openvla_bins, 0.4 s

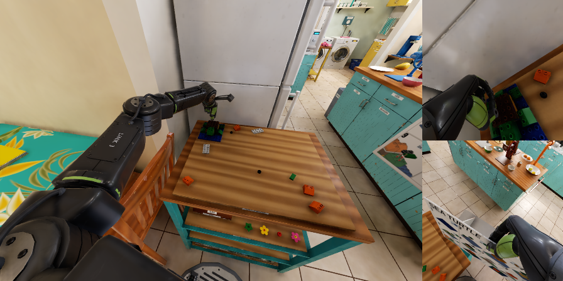R 641 -36 144, -35 53 77, 93 12 34, 0, tips 14 40 125, 18 53 126, 4 53 125, -13 51 122, -27 51 109. L 12 -123 796, 1 75 66, -14 66 -74, 0, tips 17 -40 106, 20 -51 107, 7 -45 64, -10 -42 57, -22 -41 51. Base. Head 24 41. Camera 1359, 0 -75 -66

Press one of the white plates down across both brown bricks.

128 128 127 128 128 128 1 128 128 128 128 128 128 128 128 128 128 128 128 128 128 128 127 139 107 127 89 94 43 128 138 130 126 116 130 128 128 133 128 129 132 128 129 132 128 128 128 128 128
